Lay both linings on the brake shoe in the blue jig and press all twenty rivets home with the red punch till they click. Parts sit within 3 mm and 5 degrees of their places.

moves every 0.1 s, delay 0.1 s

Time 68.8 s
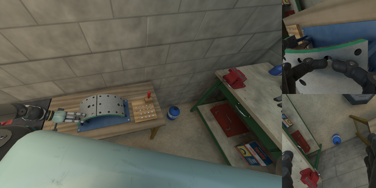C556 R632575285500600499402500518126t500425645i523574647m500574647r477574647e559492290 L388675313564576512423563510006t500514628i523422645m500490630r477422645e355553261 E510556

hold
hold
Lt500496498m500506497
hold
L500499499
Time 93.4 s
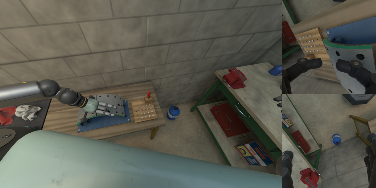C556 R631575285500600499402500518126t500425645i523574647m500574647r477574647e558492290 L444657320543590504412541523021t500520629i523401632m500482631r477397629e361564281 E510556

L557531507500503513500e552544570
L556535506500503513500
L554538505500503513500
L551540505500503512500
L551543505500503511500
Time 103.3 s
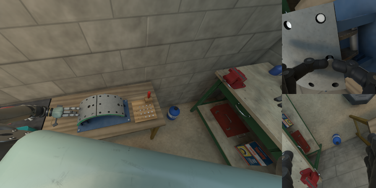C556 R632575285500600499402500518126t500425645i523574647m500574647r477574647e559491290 L375685328581557516441580513005t500514629i523415642m500491631r477415641e364581276 E510556

L505501499
L505501500
L505501500
L504500499
L501499499
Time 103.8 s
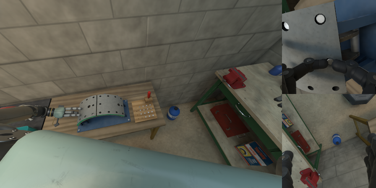C556 R632575285500600499402500518126t500425645i523574647m500574647r477574647e559491290 L377686328580557516441580513005t500514629i523415642m500491631r477415641e365581276 E510556

hold
hold
hold
Lm500506497
Lt500498499i500502501m500506497r500503502
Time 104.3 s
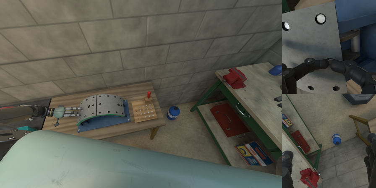C556 R632575285500600499402500518126t500425645i523574647m500574647r477574647e558491290 L377686328581557516441580513001t500511627i523415642m500492630r477415641e364581276 E510556

hold
L501500499t500501500i500495497m500501498r500496498
Lt500505502i500487491m500495500r500487491
L501500499t500507502i500482487m500492501r500482487
Li500487490m500492501r500486489
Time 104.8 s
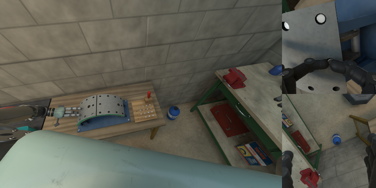C556 R632575285500600499402500518126t500425645i523574647m500574647r477574647e558491290 L377686328581557516441580513006t500513628i523405635m500489630r477406635e365581276 E510556

Lt500505502
Lt500504502i500497498m500496501r500497498
hold
Lt500504501m500499500r500499500
Lt500503502m500501500
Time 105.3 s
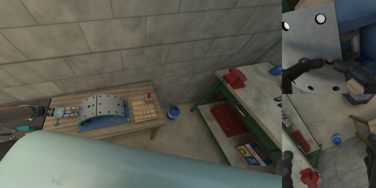C556 R632575285500600499402500518126t500425645i523574647m500574647r477574647e559491290 L377686328581557516441580513015t500517628i523397629m500484631r477397629e364581276 E510556

Lt500503502m500501500
hold
hold
L498488497t500505502m500497500
L497476497500501502500t500506502
L509466500501502505500t500503500
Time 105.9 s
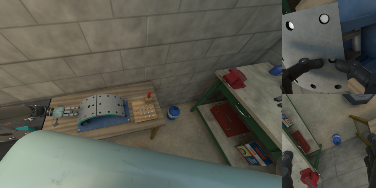C556 R632575285500600499402500518126t500425645i523574647m500574647r477574647e559491289 L376682327580558515440579514021t500521630i523397629m500483631r477397629e362576275 E510556

L527460501501503507500t500500499
L539458500500504509500
L547457501500505510500t500498499
L554459502500506511500
L559464503501507512500t500499500
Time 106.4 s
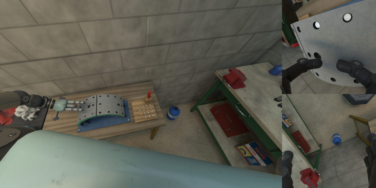C556 R632575285500600499402500518126t500425645i523574647m500574647r477574647e558491290 L397661329570571510429567519021t500521629i523397629m500482631r477397629e355553265 E510556

L563473503501507513500
L566482503500507514500
L567493504500507515500
L567503504500507515500
L566512504501507514500
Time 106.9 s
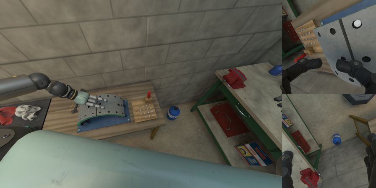C556 R631575285500600499402500518126t500425645i523574647m500574647r477574647e558491290 L431654331549587503416546530021t500520629i523397629m500482631r477397629e358557274 E510556

L564519504501506514500
L562526503501506514500
L558530504501506513500e548538559
L555535503501506512500e556535555
L554538502501505512500e563534549
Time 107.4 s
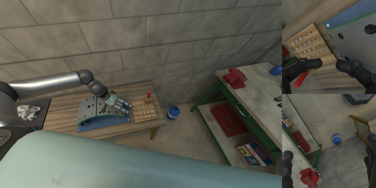C556 R631575285500600499402500518126t500425645i523574647m500574647r477574647e558491289 L462670333527596500412525541021t500520629i523397629m500482631r477397629e380578304 E510556

L553541502501505512500
L550542503501505511500
L549544502501505511500
L547544502501505510500
L540540501501504509500
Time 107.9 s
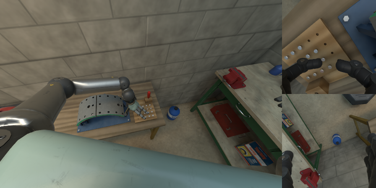C556 R631575285500600499402500518126t500425645i523574647m500574647r477574647e557491289 L489694335507600499413506549021t500520629i523397629m500482631r477397629e418594319 E510556

L529532501502503506500
L517525501502502503500
L506520500
L501513499500500500500
L499505499
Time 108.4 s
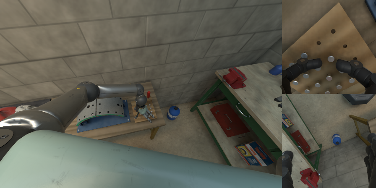C556 R631575285499600499402500518126t500425645i523574647m500574647r477574647e557491289 L497707335500600500414500552021t500520629i523397629m500482631r477397629e435600318 E510556

hold
hold
hold
hold
hold
L498499499
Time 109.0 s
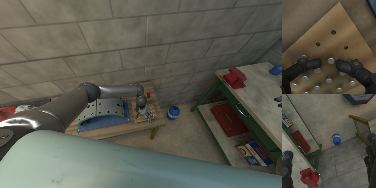C556 R631575285499600499402500518126t500425645i523574647m500574647r477574647e557491289 L497708335500600500414500552021t500520629i523397629m500482631r477397629e435600318 E510556

hold
hold
hold
L498501500t500497500m500504500
Lt500495500m500505500
L498501499m500505500
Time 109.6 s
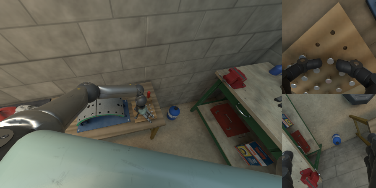C556 R631575285499600499402500518126t500425645i523574647m500574647r477574647e557491289 L497708336500600500414500552018t500519629i523397629m500483631r477397629e434600318 E510556

Lt500496500m500505500
Lt500497500m500505500
Lt500497500m500505500
Lt500501499m500501499
Lt500499498i500502501m500503497r500501501
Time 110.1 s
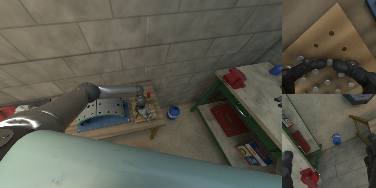C556 R631575285499600499402500518126t500425645i523574647m500574647r477574647e557491289 L497708336500600500414500552008t500515629i523397629m500489631r477397629e434600318 E510556

L499498499t500498498i500505504m500505497r500504504
L499497499t500497499i500506505r500507505
L499496499i500506505m500504499r500507506
L499492499t500496498i500506505m500504498r500506505
L498481499i500507505m500505498r500507505
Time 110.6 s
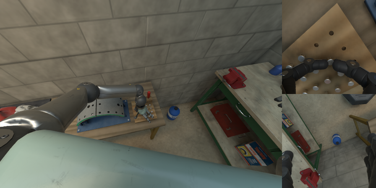C556 R631575285499600499402500518126t500425645i523574647m500574647r477574647e557491289 L497707335500600500414500552006t500515629i523404635m500491629r477404635e434600319 E510556

L493470499500499499500t500495498i500507504
L477461500500498496500i500507504r500504503e461481505
L461457500500496492500i500507504r500505503e439476499
L452456501499495490500i500507504
L449457501499495489500i500507504r500502501
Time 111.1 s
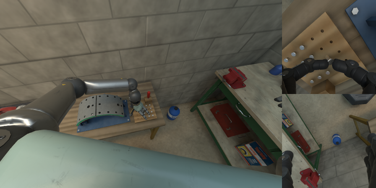C556 R631575285499600499402499518126t500425645i523574647m500574647r477574647e557491289 L485689336508600501412507548005t500514630i523414641m500492629r477412641e408590318 E510556

L448459501499496489500i500506503m500504499r500503501
L447461501499495489500
L447464502499495488500t500495497i500503501r500504502
L445466502499495488500r500505502
L443471501499495488500
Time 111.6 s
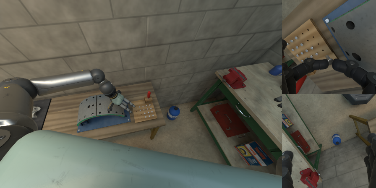C556 R631575285499600499402500518126t500425645i523574647m500574647r477574647e558491289 L457667338529596501412526540005t500514630i523422645m500492630r477417643e374574299 E510556

L440475502499494487500
L437479503499494486500t500495496r500502501
L437485502499494486500
L436492502499494486500
L435498503500494486500
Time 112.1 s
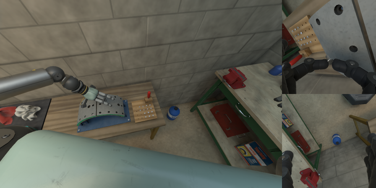C556 R631575285500600499402500518126t500425645i523574647m500574647r477574647e558491290 L425656340551586504417547529005t500514630i523423645m500492630r477422645e359559275 E510556

L436506502500494487500
L438513502499494487500
L440520502499494487500
L443525502500494488500
L450528502500494489500e513529526
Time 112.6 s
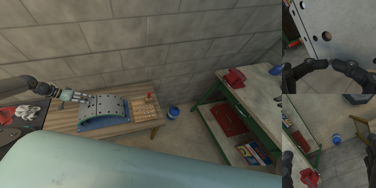C556 R632575285500600499402500518126t500425645i523574647m500574647r477574647e558491290 L391662341570571509429567520005t500514630i523422645m500492630r477422645e359563276 E510556

L454530501500495491500e519534532
L464523503500496493500e521534528
L478516501500498496500e517528519
L487512499500499498500e514524511
L489511499500498498500e516526509
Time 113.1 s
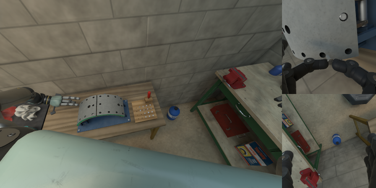C556 R632575285500600499402500518126t500425645i523574647m500574647r477574647e559491289 L372675342578561514438577516005t500514630i523423645m500492630r477422645e369578287 E510556

L489510500500498498500e521533510
L490510500500498498500e529543512
L498512500500499498500e529540507
L507512500e524533503
L507507499e516520501
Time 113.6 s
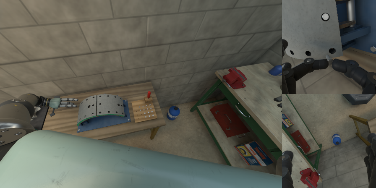C556 R632575285500600499402500518126t500425645i523574647m500574647r477574647e559491289 L367682343581557515441579514005t500514630i523423645m500492630r477422645e382597291 E510556

L504501499
hold
hold
hold
hold
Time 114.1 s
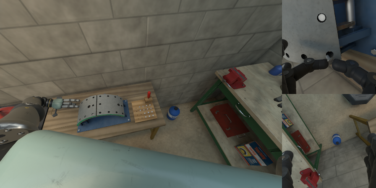C556 R632575285500600499402500518126t500425645i523574647m500574647r477574647e558491290 L368683343580557516441579514005t500514630i523423645m500492630r477422645e383599291 E510556

hold
L502499498e505506500
L503500498m500503499e507508500
Le505505501
hold
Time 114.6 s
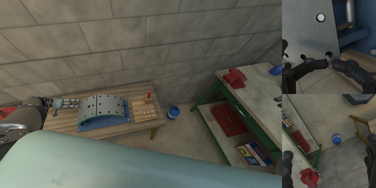C556 R632575285500600499402500518126t500425645i523574647m500574647r477574647e558491289 L369684343580557516441579514005t500514629i523423645m500491630r477422645e385601291 E510556

hold
hold
hold
hold
Le494492501
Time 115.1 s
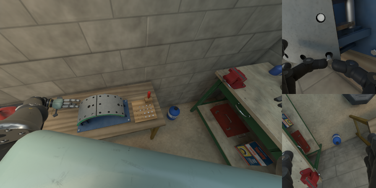C556 R632575285500600499402500518126t500425645i523574647m500574647r477574647e558491289 L369684343580557516441579514006t500514629i523423645m500490631r477422645e385601291 E510556

Le487486498
Le488490494
Le498503495
Lm500506497e510512500
L502498498e514512506
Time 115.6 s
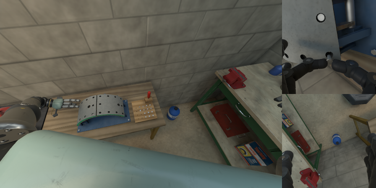C556 R632575285500600499402500518126t500425645i523574647m500574647r477574647e559491290 L369684344580557516441579514006t500513629i523423645m500490631r477422645e383600290 E510556

Le507502507
Le494491503
Le486487497
hold
Le502506497
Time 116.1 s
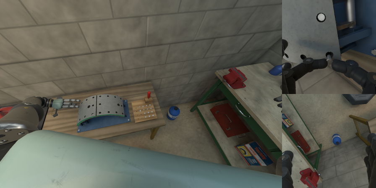C556 R631575285499600499402500518126t500425645i523574647m500574647r477574647e558491289 L369684343580557516441579514006t500513629i523423645m500490631r477422645e381598290 E510556

Le512514501
Le513510506
hold
Le490488501
Le484485496
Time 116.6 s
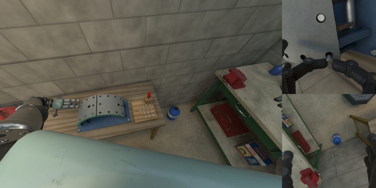C556 R632575285499600499402500518126t500425645i523574647m500574647r477574647e558491289 L369684343580557516441579514006t500513629i523423645m500490631r477422645e383600291 E510556

hold
Le504508498
L501499498
L503500497e499500501
L502499498t500497498e496495501
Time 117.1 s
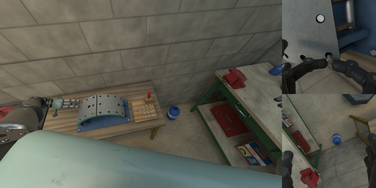C556 R632575285500600499402500518126t500425645i523574647m500574647r477574647e559491290 L369684343580557516441579514006t500513629i523423645m500490631r477422645e382599290 E510556

Le498497501
hold
hold
hold
hold
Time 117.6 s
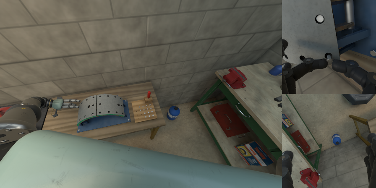C556 R632575285500600499402500518126t500425645i523574647m500574647r477574647e558491289 L369684343580557516441579514006t500514629i523423645m500490631r477422645e381598290 E510556

hold
hold
Lm500507496
hold
hold
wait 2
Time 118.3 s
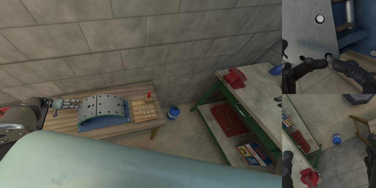C556 R632575285500600499402500518126t500425645i523574647m500574647r477574647e558491289 L369684343580557516441579514006t500514629i523423645m500491630r477422645e381598290 E510556

L501497499
hold
hold
hold
hold
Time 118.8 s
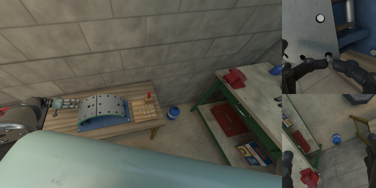C556 R632575285500600499402500518126t500425645i523574647m500574647r477574647e558491289 L369684343580557516441579514005t500514629i523423645m500491630r477422645e381598290 E510556

hold
L503500499
L505501499
L506502499
L505502500
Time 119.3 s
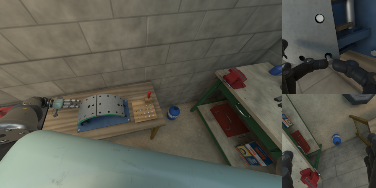C556 R632575285500600499402500518126t500425645i523574647m500574647r477574647e558491289 L370685344580557516441579514005t500514629i523423645m500491630r477422645e382599290 E510556

L506501499e498498500
L505501499e495494499
L505500499e495495499
L506501499e496495499
L505500499e495494498
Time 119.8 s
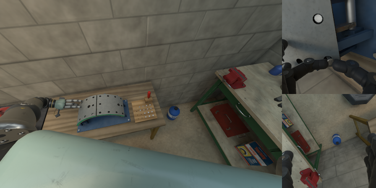C556 R632575285500600499402500518126t500425645i523574647m500574647r477574647e558491289 L372686344580557516441579514005t500514629i523423645m500491630r477422645e380597289 E510556

L506500499e496495499
L506500499
L501498498
hold
Lm500504498
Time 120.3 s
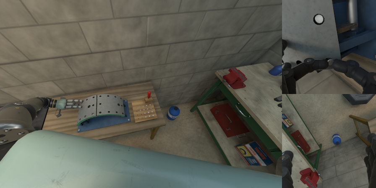C556 R632575285500600499402500518126t500425645i523574647m500574647r477574647e559491290 L373687344580557516441579514005t500515629i523422645m500492629r477422645e379596289 E510556

hold
hold
hold
L502499499t500496498m500503499
L503500499t500499499m500501499
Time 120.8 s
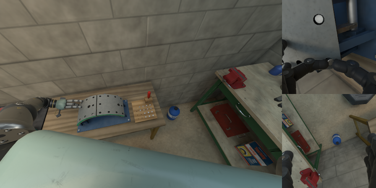C556 R632575285500600499402500518126t500425645i523574647m500574647r477574647e559491290 L373687344580557516441579514005t500515629i523422645m500492629r477422645e379596289 E510556

Lt500501500m500499500
hold
Lt500502500m500499500
Lm500498500
Lt500505500m500496500
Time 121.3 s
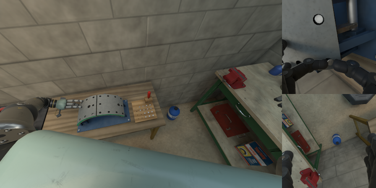C556 R632575285500600499402500518126t500425645i523574647m500574647r477574647e558491290 L373687344580557516441579514007t500515628i523422645m500491629r477422645e380596289 E510556

Lt500505501
L502499499t500506501
hold
hold
hold
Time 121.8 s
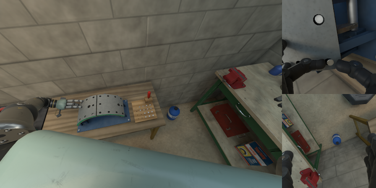C556 R632575285500600499402500518126t500425645i523574647m500574647r477574647e558491290 L373687344581557516441580514016t500520628i523422645m500487629r477422645e380596289 E510556

Lt500504502m500499500
Lt500507502i500489494m500494501r500488494
Lt500509501i500481489m500492501r500486492
Lm500493501r500483490
Lt500507501i500488491r500487491
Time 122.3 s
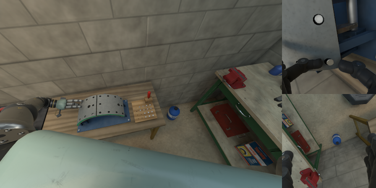C556 R632575285500600499402500518126t500425645i523574647m500574647r477574647e558491290 L373687344580557516441579514028t500526628i523406636m500480630r477409638e379596289 E510556

Lt500505502i500492494r500490492
Lt500503502m500499500r500495495
hold
Lt500501502i500499499
Lt500500502r500496496
Lt500499502
L502497498t500499501
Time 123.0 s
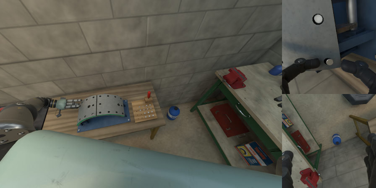C556 R632575285500600499402500518126t500425645i523574647m500574647r477574647e559491290 L373687344580558516440579514032t500528629i523398629m500478630r477403634e379596289 E510556

L502496498t500498501
L502496498r500496497
Lt500497500
hold
Lr500496496
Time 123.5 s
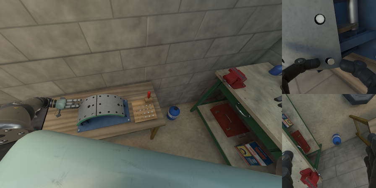C556 R632575285500600499402500518126t500425645i523574647m500574647r477574647e558491289 L373686344580557516441579514029t500525630i523398629m500478630r477400632e378594289 E510556

hold
Lt500499499r500496497
L502498498r500498498
L503497498r500497497
hold
hold
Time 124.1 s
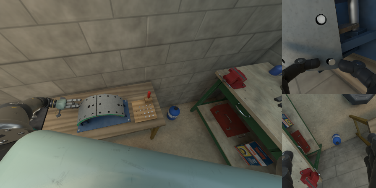C556 R632575285500600499402500518126t500425645i523574647m500574647r477574647e558491289 L373686344580557516441579514028t500524629i523398629m500478630r477398630e376593288 E510556

hold
Lt500497500m500503500
Lt500495500m500505500
hold
Lt500496500m500505500
Lt500497500m500505500
Lt500497500m500505500
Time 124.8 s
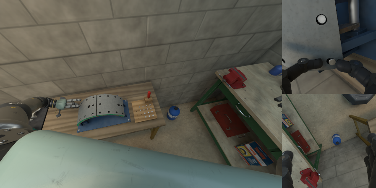C556 R632575285500600499402500518126t500425645i523574647m500574647r477574647e558491289 L373686344580557516441579514018t500519629i523398629m500484630r477398629e377593288 E510556

Lt500497499m500505500
Lt500496499m500505500
Lt500496500m500505500
Lt500496500m500505500
Lt500496500m500505500
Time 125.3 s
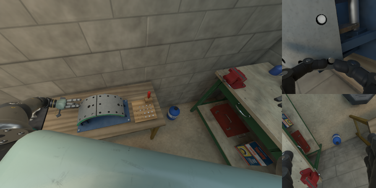C556 R632575285500600499402500518126t500425645i523574647m500574647r477574647e558491289 L373686344580557516441579514006t500515629i523398629m500491631r477398629e377593288 E510556

Lt500495500m500504500
hold
Lt500495500
Lt500495500
L502499499t500500499
L502500499t500499498i500503503m500505497r500503503
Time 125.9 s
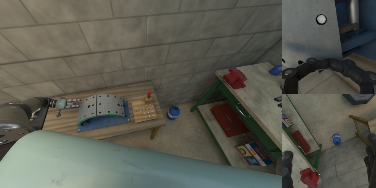C556 R632575285500600499402500518126t500425645i523574647m500574647r477574647e558491289 L373686344580557516441579514000t500509630i523398629m500494631r477398629e377593288 E510556

L503500499t500498498i500506505r500505505
Lt500496498i500506505m500507496r500506505
Li500506505r500507505
Li500506505r500507505
L502499499i500507505r500504503
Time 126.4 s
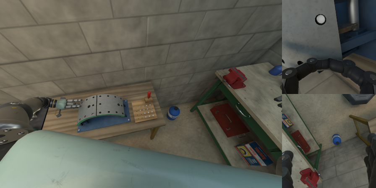C556 R632575285500600499402500518126t500425645i523574647m500574647r477574647e559491290 L373686344580557516441579514000t500509628i523404635m500496630r477408638e377593288 E510556

Lr500501501
hold
Lt500498499
Lt500501499i500496497m500500498r500496497
Lt500506500i500490492m500492500r500489492
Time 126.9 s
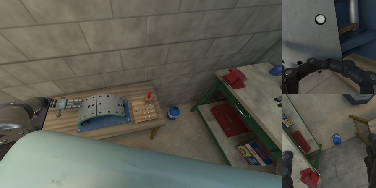C556 R632575285500600499402500518126t500425645i523574647m500574647r477574647e559491290 L373686344580557516441579514000t500509628i523410639m500495630r477410640e377594289 E510556

Lt500508501i500489492m500489501r500491493
L502499499t500508501i500491492r500492493
Lt500507502m500493501
Lt500506502m500494501r500496496
Li500498499r500495496
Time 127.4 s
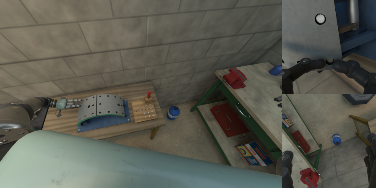C556 R632575285500600499402500518126t500425645i523574647m500574647r477574647e558491290 L373686344580557516441579514014t500516628i523399629m500485630r477405635e378594289 E510556

Lt500504502i500500501
Li500500501r500497497
Lr500496496
Lt500500501m500501500
Lt500497500i500501501m500505498r500501500
